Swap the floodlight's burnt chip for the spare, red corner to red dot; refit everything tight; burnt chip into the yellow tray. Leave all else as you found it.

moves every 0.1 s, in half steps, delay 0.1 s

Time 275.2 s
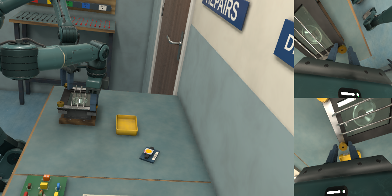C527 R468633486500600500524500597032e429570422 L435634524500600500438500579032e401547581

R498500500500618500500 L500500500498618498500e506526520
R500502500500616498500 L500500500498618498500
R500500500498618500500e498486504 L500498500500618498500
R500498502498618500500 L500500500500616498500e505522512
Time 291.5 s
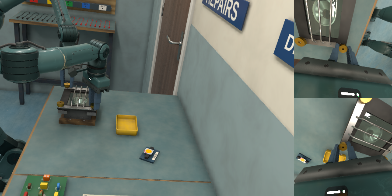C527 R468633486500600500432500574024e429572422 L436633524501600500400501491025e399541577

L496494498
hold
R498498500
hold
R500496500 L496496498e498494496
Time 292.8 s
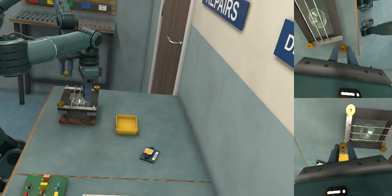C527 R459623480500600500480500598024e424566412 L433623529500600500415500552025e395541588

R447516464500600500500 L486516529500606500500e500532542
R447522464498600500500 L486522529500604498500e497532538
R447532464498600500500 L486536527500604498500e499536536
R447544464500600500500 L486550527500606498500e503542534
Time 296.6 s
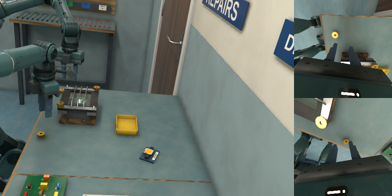C527 R431631465500600500558500419036e410568394 L434633542500600500598500480037e396559603

R513476531500606500500e519478529 L554474473500596498500e525512464
R513488531498606500500e519482531 L554484473500598498500e527516462
R513496531498604500500e521482532 L554492473500598498500e527520460
R513498531500604498500e519482531 L554496473500598498500e524520456
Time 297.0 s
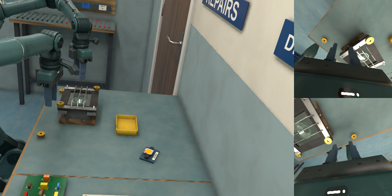C527 R434625472500600500482500402036e415562400 L446626536500600500559500419037e402562595

R513498531500604498500e517482531 L552498473500596498500e522522456
R513498531500606500500e515484533 L552498475500594498500e522520454
R513498529500602500500e515484531 L550498478500590498500e518516450
R510498525500586500500e510484527 L540500480500576498500
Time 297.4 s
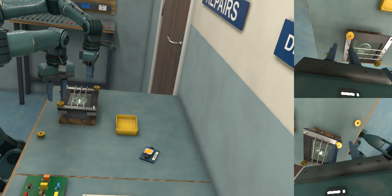C527 R436625479500600500417500444036e419558407 L458625530499600500490500401037e407566584

R508498519500566500500e508488521 L531500483500558498500
R505498510500536500500 L517500490498532498500
R502500502500512500500
hold
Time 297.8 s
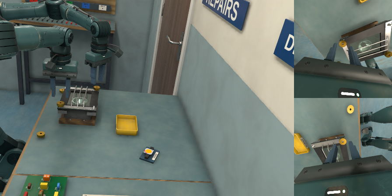C527 R438624484500600500400500490036e420556412 L465625527499600500448500414037e410569577

hold
R500500500
hold
hold
R498518500 L500514502500502500500
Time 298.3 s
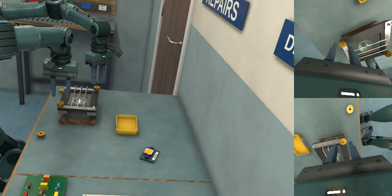C527 R438624484500600500400500491036e420556412 L465625527500600500448500414037e410569577

R498536498500498500500 L500528502
R500540498 L500534500502502500500
R500534500 L500532498
R498522500 L500524498
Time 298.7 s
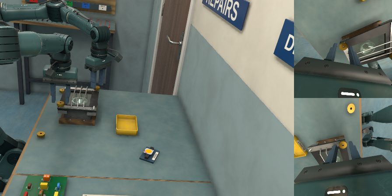C527 R438631483500600500400500490036e421558412 L465631527500600500447500415037e410571577

R500512500 L500514502
R500506500
hold
hold
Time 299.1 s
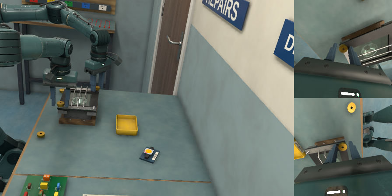C527 R438634483500600500400500490036e422560413 L465634527500600501447500415037e410573577

R500500500500500500481 L500500500498500500480
hold
L500500498500500500500
hold
hold
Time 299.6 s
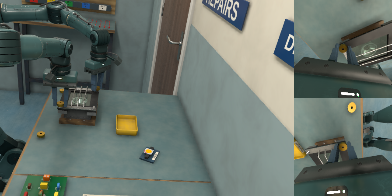C527 R438634483500600500400500490025e422560413 L465634527500600500447500415025e410573577

hold
R498500500500450500500 L500500502500450500500
R498500500500400500490 L500500502502400502500e500490496
R498500500500384500500 L500500500502384502500
R498500500500382502500e502508498 L500500500500384502500e500488496
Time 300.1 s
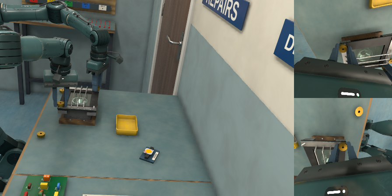C527 R438634483500600500410500456024e422561412 L465634527500600500481500402025e410572577

R498500500502382502500 L500500502500382502500
R498500500502382502500 L500500502500382502500e500486496
R498500500500382502500 L500500502500382504500
R498500500500380502500 L500500502502382504500
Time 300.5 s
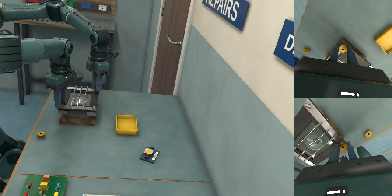C527 R438634483500600500478500403024e423563412 L465634527500600500564499423025e410570577

R498500500502380502500e500506496 L500500502502382504500e499490492
R498500500502382502500 L500500502502382502500
R498500500502384502500 L498500502502382502500e499488494
R498500500502384502500 L498500502500384504500e499484492
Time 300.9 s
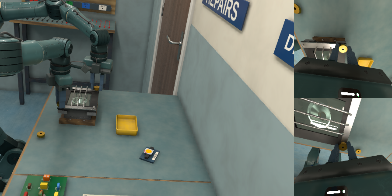C527 R438634483501600500563499422024e423565411 L465633527501600500600499503025e410568576

R498500500502382502500 L498502502500384504500
R498500500500382504500 L498502502500382504500e499488492
R498500500500382504500 L498502502500382504500
R498500500500382504500e500506498 L498502502500382504500e497486492
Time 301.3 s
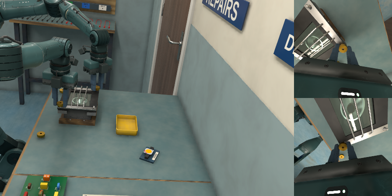C527 R438634483501600500600499500024e423567411 L465633527501600500561499579025e409565574

R498500500500382504500 L498502500500382504500
R498500500500384502500 L498502500500382502500e497486492
R498500500500384502500 L498502500500384502500
R498500500500382504500e500504500 L498502500500384502500e499484488
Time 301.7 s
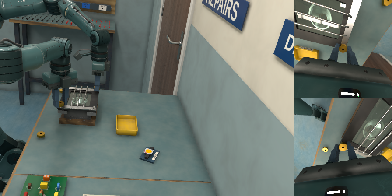C527 R438634483501600500563499578024e423569410 L465633527500600500476500597025e409561573

R498500500500382504500 L496502500500382504500
R498500500500382502500 L496504500500382504500e497484486
R498500500500382502500 L498502500502384504500e499494490
R498500500500384502500 L498504500502384504500
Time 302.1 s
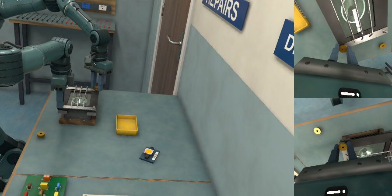C527 R438634483500600500478500598024e424570410 L465633527501600499409501542025e408558571

R498500500500382502500 L498504500502382504500
R498500500500390502510e500502500 L498504500500392502510e497486486
R498500500500432502507 L498504500500432502508
L498502500500476502500
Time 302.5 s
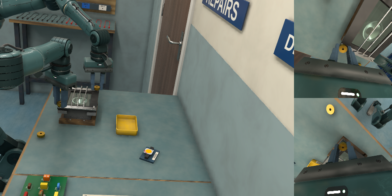C527 R438634483500600500411501546028e424572410 L465633527501600500409500458028e408556569

hold
R502500500500508500500 L500498500500508500500
R502500500500550500500 L500500500500550500500
R500500500500594500500 L500500500500594498500e505514512
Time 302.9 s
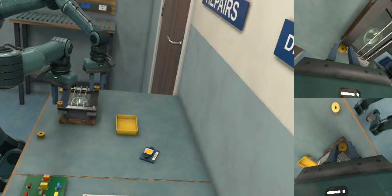C527 R438634483500600500408500539031e424572410 L465633527500600500413500451033e408556568

R500500500500614500500 L502500500498614498500
R500500500498616498500e500490502 L502498500498618498500e503516514
R500500500498616498500 L500500502500618498500
R500498500500618500500 L500500500500616498500
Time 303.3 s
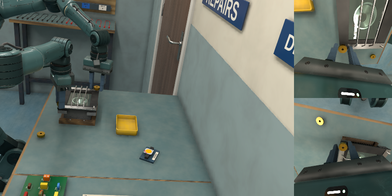C527 R438634483500600500463500593031e424571410 L465633527500600500404500528033e408559571

R500500500500618500500e498492500 L500500500500616498500e503514510
R500500500498616500500 L500500500500616498500
R500500500498616500500 L500500500500616500500e503516506
R500500500500618498500 L500500500500618500500
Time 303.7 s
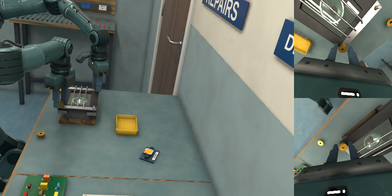C527 R438634483500600500549500587031e424569411 L465633527501600500461500592033e409563574

R500500500500618498500e498490500 L500500500498618498500e501510508
R500500500500616500500 L500500500498616498500
R500500500498616500500 L502498500500616498500
R500500500498618500500e500490504 L500500500500618498500e502512504
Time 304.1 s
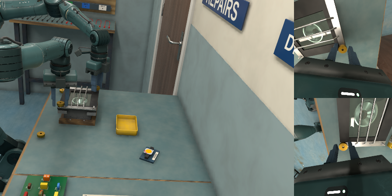C527 R438634483500600500599500516031e423567411 L465633527500600500547500588033e409566575

R500500500498618498500 L500500500500618498500
R500500500500616498500 L500500500500616498500e500506502
R500500500500616500500 L500502500500616498500
R500500500498618500500e498486502 L500498498500616498500
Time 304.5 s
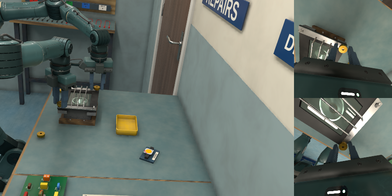C527 R438634483500600500567500425031e423566411 L465633527500600500600500507033e410569576

R500500500498618500500 L500500500500618498500
R500500502500616498500 L500500502500618498500e500508504
R500500500498618498500 L500500502500618498500
R500500500498610500485 L500498500500610498484
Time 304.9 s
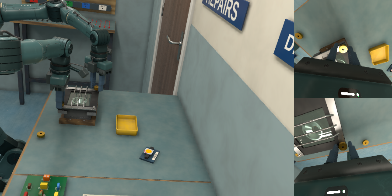C527 R438634483500600500495500400031e423564411 L465633527500600500576500435033e410571577

R500500500500568500500 L500500500500566500500
L500502498500522500500
L500502500
R500500498500492500500 L500502500500492500500e500494498
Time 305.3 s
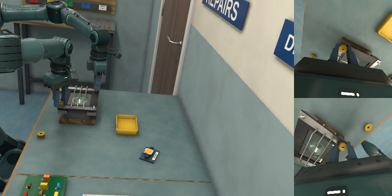C527 R438634484500600500445500417024e423563412 L465633527500600500533500406025e410573577

R500500498500450500500e500498500 L500502502500450500500e498490498
R500500500500406500500 L500502500500406502490
R500500500502386500500 L500502500500386502500e498488498
R500500500502382502500 L500502500500382502500
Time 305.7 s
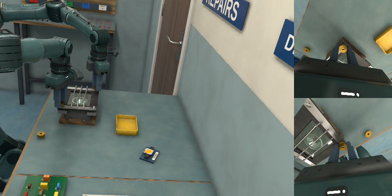C527 R438634483500600500489500401024e423564412 L465633527500600500572500431025e410570577

R500500500502382502500 L500502500500382504500
R500500500502382502500e500506498 L500502500500382504500e499492494
R500500500502382502500 L498502500500382504500
R500500502502382502500 L498502500500382504500e499488494
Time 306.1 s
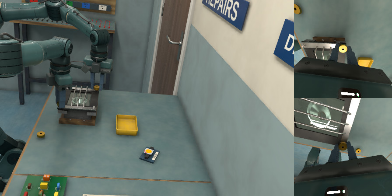C527 R438634483500600499563499422024e423565411 L465633527501600500600499502025e410569576

R500500502502382502500 L498502500500382504500
R498500502502382502500 L498502500500382504500e499488492
R498500502502382504500 L498502500500384504500
R498500502502384504500e500504498 L498502500500384504500e499490492
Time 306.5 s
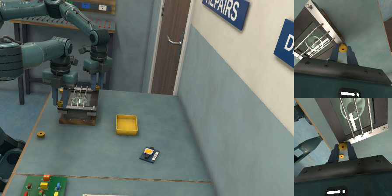C527 R438634483501600499600499500024e423567411 L465633527501600500560499580025e410566575

R498500502502384504500 L498502500498382502500
R498500502500382502500 L498504500500382502500e497488494
R498500500500382502500 L498504500500384502500
R496500500500382502500 L498504500500384502500e497484490
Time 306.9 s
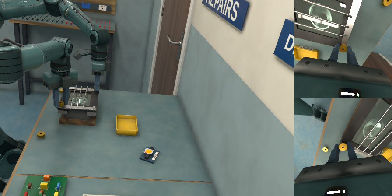C527 R438634483501600500563500578024e423569410 L465633527500600501476500597025e409563574

R496500500500382502500 L498504500500382502500
R496500500500384502500e500502500 L498504500500384504500e497484488
R496500500500382502500 L498504500500382504500
R496500500500382502500 L498504500500382504500
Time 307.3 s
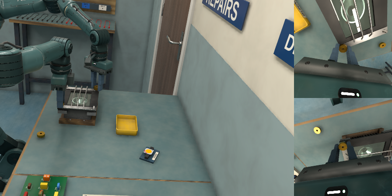C527 R439634483501600500479500598024e424570410 L465633527501600500409500542025e408559572

R496500500500384504500 L498504500502384504500e495484484
R498500498500392504510 L498504500502392504510
R498500498500432502507 L498504500500432502508
R498500500500476500500 L498504500
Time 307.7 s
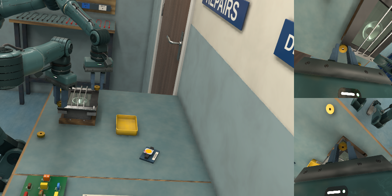C527 R438634483500600500411500547029e424572410 L465633527500600500409500458027e408556569

L500500500500496500500
R500500500
L500500500
hold
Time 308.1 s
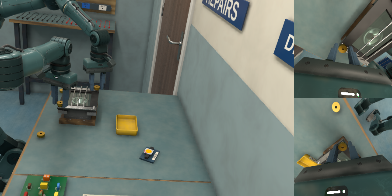C527 R438634483500600500407500537031e424572410 L465633527500600500414500448033e408556569

hold
R500500500500550500500e500490502 L500500500500550500500e500504502
R500500500500600500500 L500498500500600500500
R500500500498616500500 L500498500498616498500
R500500500498616500500e500492502 L502500500498616498500e503516514
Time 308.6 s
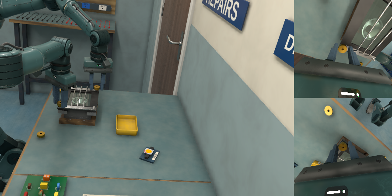C527 R438633483500600500427500568031e424571410 L465633527500600500401500483033e408557570

R500500500500616500500 L500500500500616498500
R500500500500618498500 L500500498500618498500
R500500500498618500500e498492502 L500500500500618498500e503516510
R500500500498618500500 L502500502498618498500
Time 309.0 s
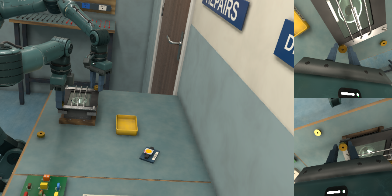C527 R438634483500600500507500600031e424570410 L465633527500600500425500566033e409562573

R500500500500616498500 L500500500500616500500e501512506
R500500500500616498500 L500500500500616498500
R500500500500618500500e498488500 L500498498500618498500
R500500500500618500500 L500500502500618498500
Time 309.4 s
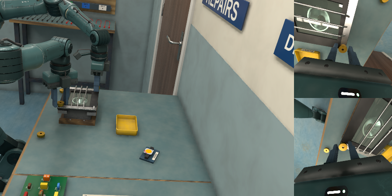C527 R438633483500600500582500558031e423568410 L465633527500600500504500600033e409565574

R500500500498618500500 L500500500500616498500e502510504
R500500500498618500500 L500502500500618500500
R500500500498616498500 L500500500500618498500e502508502
R500500500500616498500 L500500500500616498500
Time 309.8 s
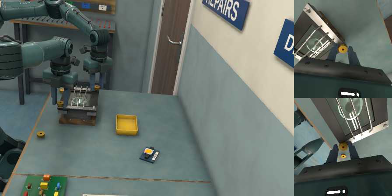C527 R438634483500600500592500461031e423566411 L465633527500600500587500549033e410568576

R500500500500618500500e498490502 L500498500500616498500
R500500500500618500500 L500500500500618498500
R500500500498618500500 L500500500498618498500e502508502
R500500500498616500500 L500500500500616498500
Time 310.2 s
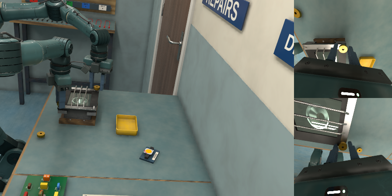C527 R438634483500600500538500407031e423565411 L465633527500600500596500474033e410570577

R500500500498616498500e498486504 L502500500500616498500
R500500500500608498485 L500500500500608498485
R500500500500568500500 L500500500500568498500
L500500500500524500500
